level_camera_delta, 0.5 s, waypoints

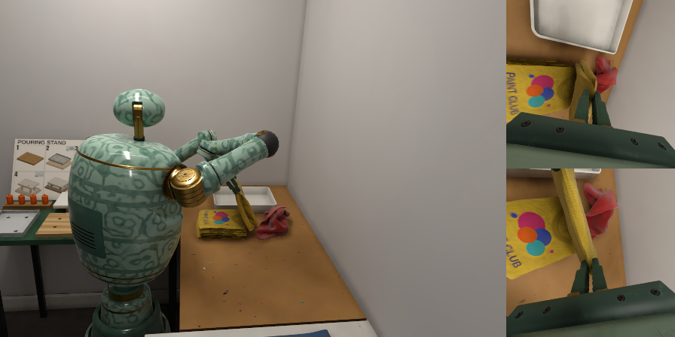R -26 653 1532, 57 82 9, 81 -57 12, 7. L -47 655 1676, 57 82 6, 81 -57 12, 8. Base. Camera 878, 2 34 94, 100 -7 0

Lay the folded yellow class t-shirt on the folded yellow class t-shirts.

R393600477503500477499 L391598481504498479499 B500500500
